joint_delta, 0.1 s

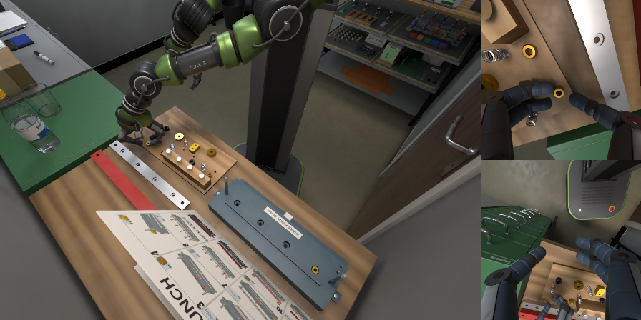R joints 1 -52 134 -41 -82 -88, 147 -295 103, 0 0 -100, -5 100 0, 42, tips 0 -30 146, 12 29 147, -12 29 146. L joints -63 34 39 -12 -34 -162, 378 -331 19, 0 1 -100, 61 -79 0, 20, tips 0 19 129, 12 -18 131, -12 -18 131. Torso joints 767. Base. Camera 733 97 604, -55 -17 -82, -33 95 2

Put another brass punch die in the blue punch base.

R499500500500499501499t500500500i500500500m500500500 L500514456489531513499t500500500i500500500m500500500 B500500500
